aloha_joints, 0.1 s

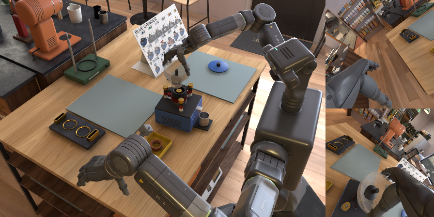R joints 129 45 -111 107 80 -77 74, 506 -208 307, 1 0 -100, 97 -22 1, 96, tips 15 -20 119, 22 108 123, 5 108 124, -12 103 122, -28 102 104. L joints 11 109 19 93 106 -78 9, 398 487 409, 0 0 -100, -100 0 0, 96, tips 15 12 123, 21 -106 124, 4 -106 125, -13 -107 122, -28 -104 102. Torso joints 296. Base. Camera 27 858 1142, 34 -65 -68, -90 -44 -2
[0.186, 1.900, 0.330, 1.631, 1.852, -1.369, 0.165, 1.00, 0.015, 0.012, 0.123, 0.021, -0.106, 0.124, 0.004, -0.106, 0.125, -0.013, -0.107, 0.122, -0.028, -0.104, 0.102, 2.259, 0.794, -1.939, 1.874, 1.402, -1.346, 1.298, 1.00, 0.015, -0.020, 0.119, 0.022, 0.108, 0.123, 0.005, 0.108, 0.124, -0.012, 0.103, 0.122, -0.028, 0.102, 0.104, 0.296, 0.000, 0.000, 0.000]

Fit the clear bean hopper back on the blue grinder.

[0.186, 1.900, 0.329, 1.632, 1.851, -1.368, 0.165, 1.00, 0.015, 0.012, 0.123, 0.021, -0.106, 0.124, 0.004, -0.106, 0.125, -0.013, -0.107, 0.122, -0.028, -0.104, 0.102, 2.275, 0.812, -1.926, 1.922, 1.417, -1.374, 1.317, 1.00, 0.012, 0.010, 0.124, 0.021, 0.079, 0.128, 0.004, 0.092, 0.126, -0.012, 0.099, 0.123, -0.028, 0.102, 0.104, 0.296, 0.000, 0.000, 0.000]
